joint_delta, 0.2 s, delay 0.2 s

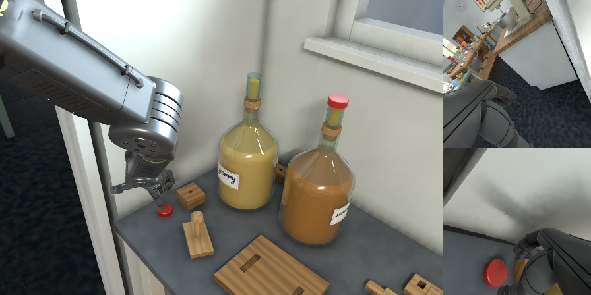R joints 40 33 -99 61 -10 -26 81, 485 -232 55, 9 -22 -97, 93 38 0, 53, tips 13 6 105, 20 72 105, 5 72 105, -8 34 56, -18 33 51. L joints 48 64 -82 143 19 -81 83, 368 181 359, 0 0 -100, -100 0 0, 81, tips 13 10 103, 18 -89 104, 3 -90 105, -11 -90 102, -24 -88 86. Torso joints 931. Base. Camera -149 -579 714, 79 23 -57, 30 -95 3

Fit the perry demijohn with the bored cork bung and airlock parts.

R489488510472482511510500t500500500i500499500m500500500l500500500 B500500500
